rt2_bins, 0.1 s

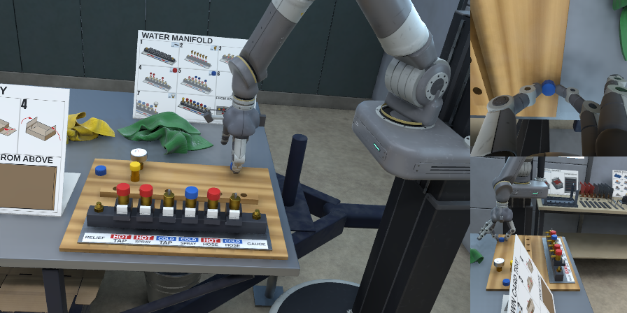R 456 -125 43, 0 -2 -100, -9 -100 2, 22, tips 0 -24 175, 30 113 167, 0 22 178, -30 115 164. Camera 699 988 707, -18 -85 -49, -98 15 10

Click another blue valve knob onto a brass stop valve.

0 129 136 146 128 128 128 242 128 128 128 128 128 128 128 128 128 128 126 129
